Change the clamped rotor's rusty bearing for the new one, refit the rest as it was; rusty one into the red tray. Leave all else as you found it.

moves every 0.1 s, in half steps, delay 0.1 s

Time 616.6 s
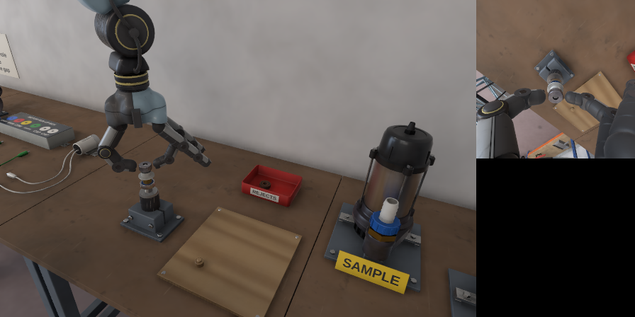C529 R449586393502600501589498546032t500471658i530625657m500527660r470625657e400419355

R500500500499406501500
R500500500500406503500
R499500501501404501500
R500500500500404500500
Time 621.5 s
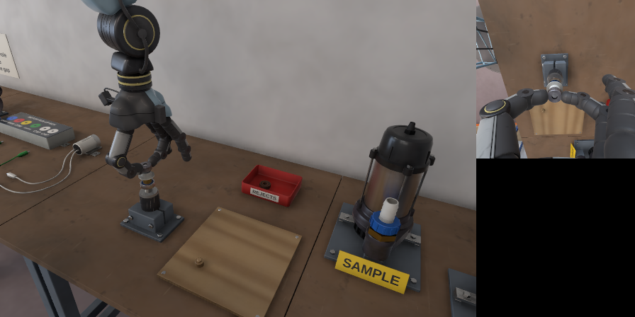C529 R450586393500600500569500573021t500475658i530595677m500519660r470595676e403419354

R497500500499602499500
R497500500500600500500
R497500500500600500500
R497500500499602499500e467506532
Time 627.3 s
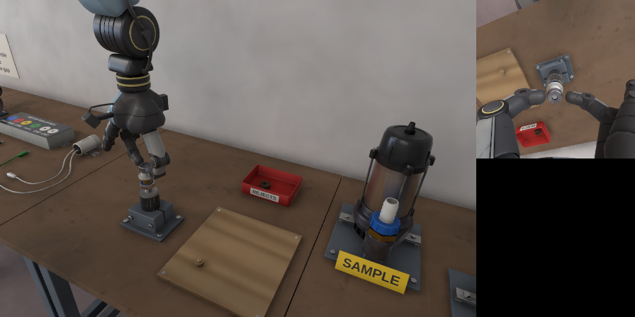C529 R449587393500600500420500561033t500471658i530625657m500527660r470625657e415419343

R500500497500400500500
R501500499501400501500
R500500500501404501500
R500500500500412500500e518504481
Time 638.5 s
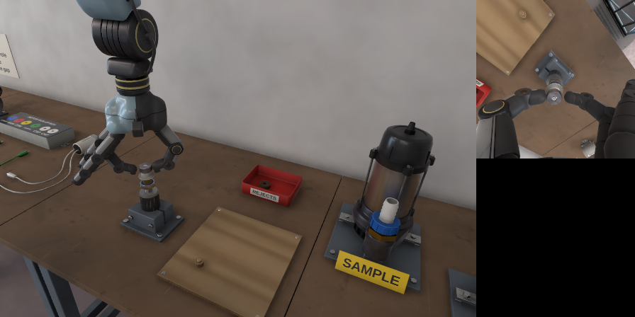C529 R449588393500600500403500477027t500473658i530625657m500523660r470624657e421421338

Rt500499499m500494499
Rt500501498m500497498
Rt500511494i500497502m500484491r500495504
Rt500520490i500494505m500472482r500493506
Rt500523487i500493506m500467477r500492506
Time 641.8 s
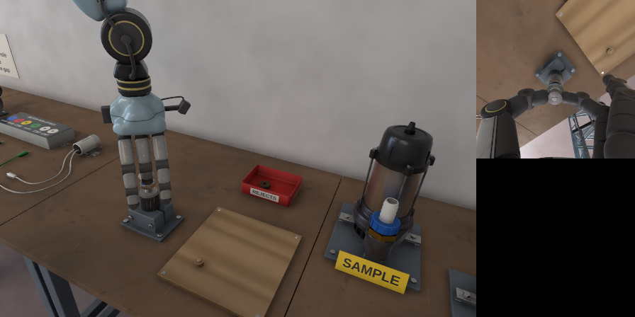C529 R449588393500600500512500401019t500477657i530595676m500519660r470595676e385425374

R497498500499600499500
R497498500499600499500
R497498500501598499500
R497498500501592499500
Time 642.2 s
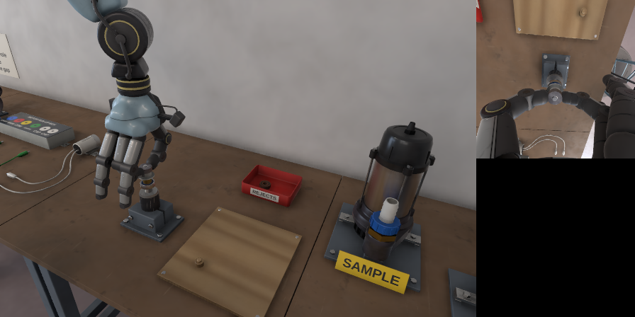C529 R449588393500600500441500419019t500476657i530595676m500519660r470595676e377429382

R497498500500578500500
R501498496500556500500
R501498496500536500500
R500498497500518500500
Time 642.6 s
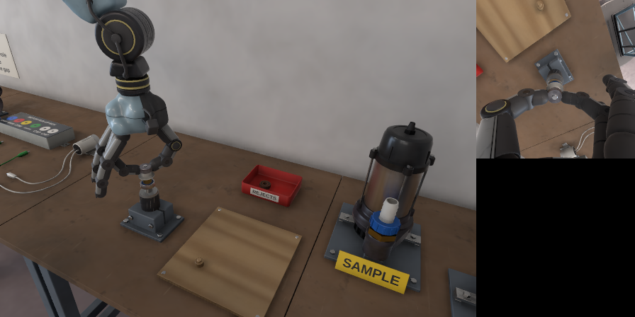C529 R448588394500600500409500458019t500476658i530595676m500518660r470595676e371433388

hold
hold
Rt500515492m500476486
R501500493500498500500t500504498m500493497
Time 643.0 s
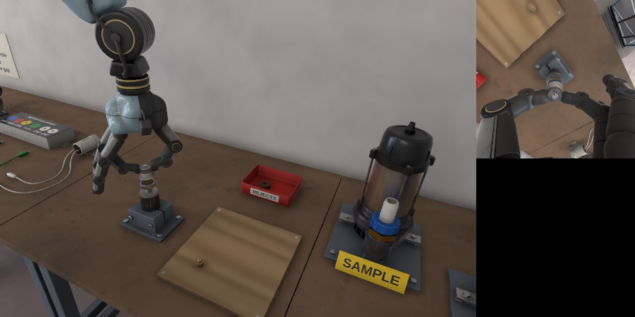C529 R448588394500600500407500463018t500476658i530595676m500518660r470595676e370434389

Rt500499500m500499500
R503500494m500499500
Rt500500499m500499500
R501498496t500500499m500500499
R501494496t500497499m500502499
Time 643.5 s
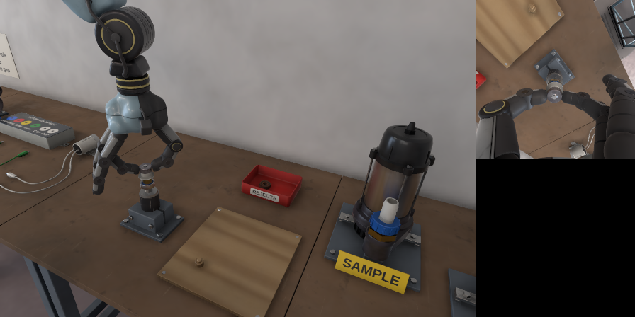C529 R448588394500600500407500463023t500474658i530595676m500520661r470595676e370433388

R501488496t500493500i500512494m500508499r500512494
R501476499t500489501i500520489m500513499r500517491
R500466500501496499500t500489503i500520488m500513500r500517490
R499452501506482494500t500490508i500516489m500511506r500516489
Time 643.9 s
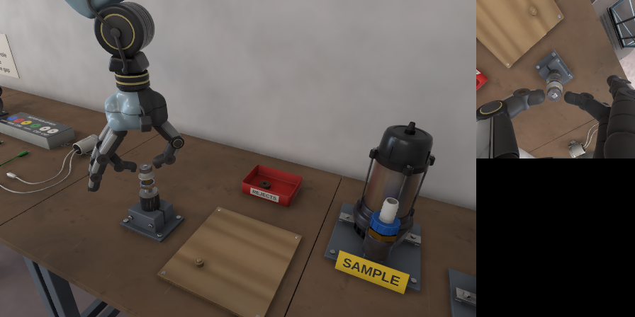C529 R449584393500600500407500462041t500466658i530610668m500530660r470608670e368431384

R500440500508468489500t500491512i500511492m500510511r500513490
R500440497511454483500t500490515i500507494m500508514r500509492e479444400
R500450500514448480500m500507511r500505495e474456409
R500458500512448479500t500497504i500503497e477464417
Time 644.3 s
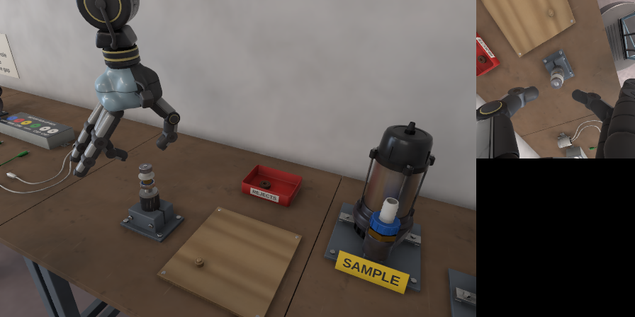C529 R449572393508599509422512439067t500453673i530622659m500543673r470622659e364420365

R500460500509452479500e494462405
R500466500507460481500e507466407
R501476499504472484500t500501499r500501500e507478429
R500482503503482489500e503486448
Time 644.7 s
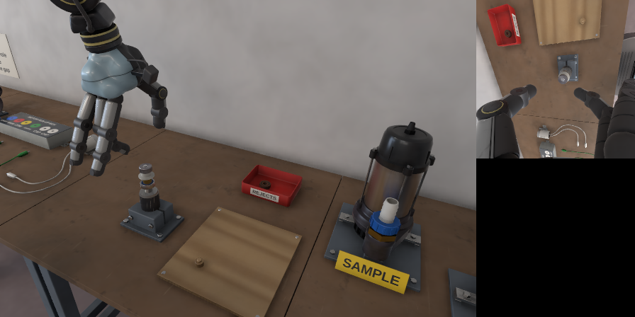C529 R449564393518596520449526418072t500451675i530622659m500546677r470624657e364413346

R500482503501484490500e503488456
R500482500501484490500i500504496e502490458
R500484500501482490500e499492460
R500484500503484491500e491496472
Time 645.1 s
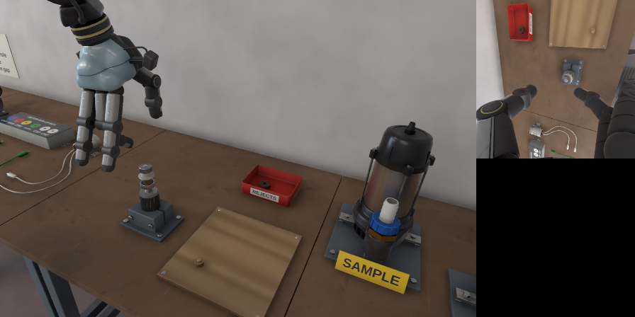C529 R449560394523595523462531413071t500452674i530622659m500546677r470625657e365410337

R500480500503486491500e480498481
R500478500501488493500e473500488
R500478500501488493500e469502492
R500480500500492494500e467504499
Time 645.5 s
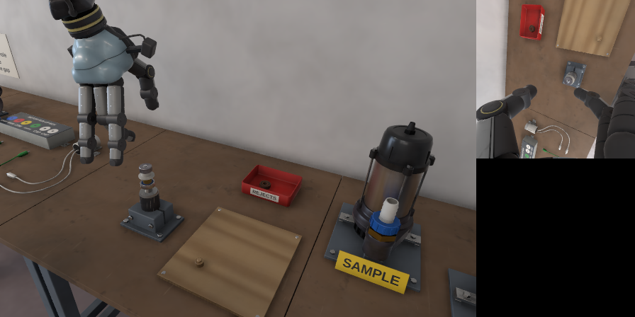C529 R449556394525593527474534410071t500452674i530622659m500546677r470625657e359410333

R500482500500496497500e466504506
R500488500e479504508
hold
hold
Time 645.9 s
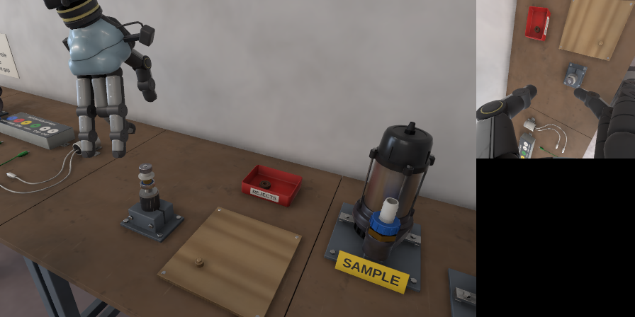C529 R449553394526592528477534409071t500452674i530622659m500546677r470625657e355411334

hold
hold
hold
hold
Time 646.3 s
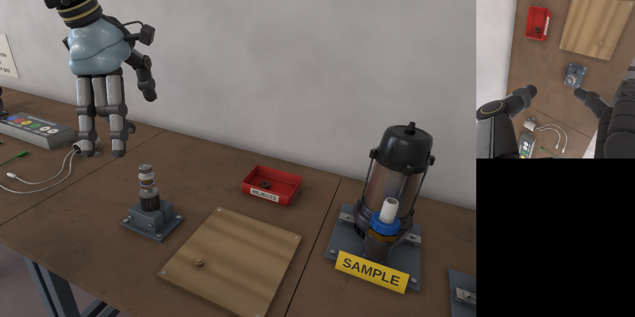C529 R449553394526592528477534409071t500452674i530622659m500546677r470625657e355411334

hold
hold
hold
hold
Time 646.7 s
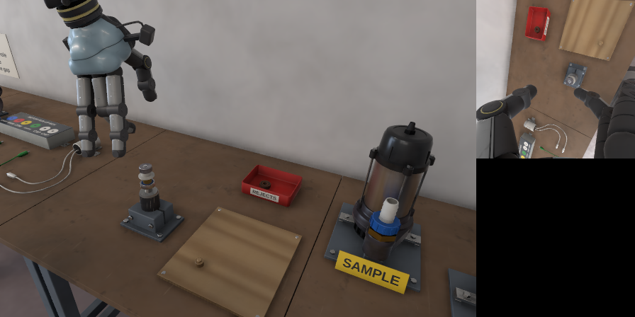C529 R449553394526592528477534409071t500452674i530622659m500546677r470625657e355411334

done
